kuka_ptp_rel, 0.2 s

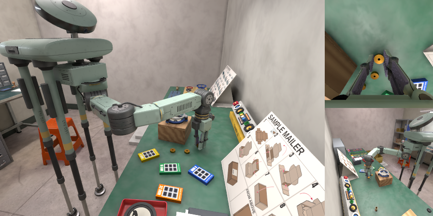R joints 31 95 -87 93 -85 92 -2, 749 152 35, 0 0 -100, 91 -42 0, 24. Torso joints 611. Base. Camera 947 -542 533, -47 79 -40, 87 50 -2

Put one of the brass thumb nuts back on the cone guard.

PTP_REL {A1 -0.24, A2 1.37, A3 2.21, A4 0.01, A5 1.51, A6 2.09, A7 -18.41}
GRIP(19.4)
